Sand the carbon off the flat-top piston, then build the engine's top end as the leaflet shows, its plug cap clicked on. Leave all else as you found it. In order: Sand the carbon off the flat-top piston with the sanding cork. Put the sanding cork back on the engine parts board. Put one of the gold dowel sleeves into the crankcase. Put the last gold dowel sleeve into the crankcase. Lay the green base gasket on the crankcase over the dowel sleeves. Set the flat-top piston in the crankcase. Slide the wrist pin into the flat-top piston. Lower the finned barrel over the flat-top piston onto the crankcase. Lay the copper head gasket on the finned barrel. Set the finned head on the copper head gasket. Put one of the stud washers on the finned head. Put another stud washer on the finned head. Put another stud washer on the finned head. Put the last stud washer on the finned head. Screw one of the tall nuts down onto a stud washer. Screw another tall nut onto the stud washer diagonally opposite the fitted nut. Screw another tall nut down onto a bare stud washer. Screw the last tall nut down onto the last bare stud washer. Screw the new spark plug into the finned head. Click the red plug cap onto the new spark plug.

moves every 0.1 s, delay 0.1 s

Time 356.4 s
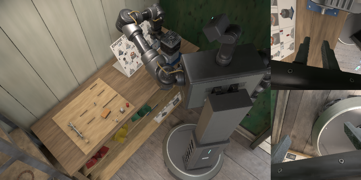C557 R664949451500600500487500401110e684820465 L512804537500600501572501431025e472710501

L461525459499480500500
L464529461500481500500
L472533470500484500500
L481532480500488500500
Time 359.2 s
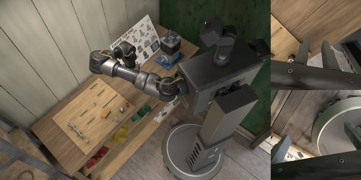C557 R651948470500600500514500401110e667820490 L469825487500600500600500491025e435726446

hold
L497491497500497500500
L491485492500494500500
L479496480500489500500
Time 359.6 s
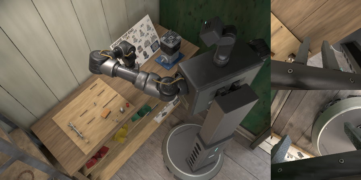C557 R651948470500600500514500401110e667820490 L468822485500600500600500495025e434724443

L468515468500485500500
L463529458500481500500
L464532456500479500500e481526446
L466531452500478500500
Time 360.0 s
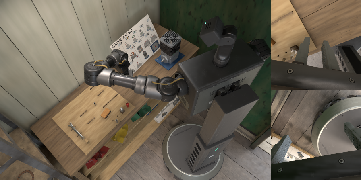C557 R651948470500600500514500401110e667820490 L455831470500600500598500520025e427732424

L468527449500477500500
L472521446500477500500
L474517442500477500500
L477513440500478500500
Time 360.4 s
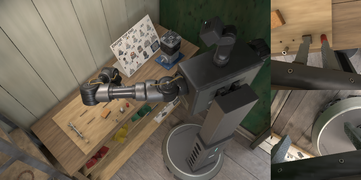C557 R651948470500600500514500401110e666820490 L443841448500600500586500551025e425738399

L480511440500479500500
L485513446500481501500
L490517456500485501500
L495520473500490500500
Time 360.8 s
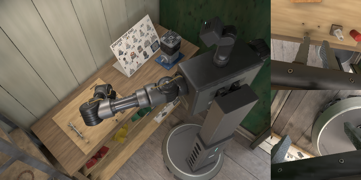C557 R651948470500600500514500401110e666820490 L438847425500600501570500572025e430740377

L498519487500494500500
L499512498500497500500
hold
hold
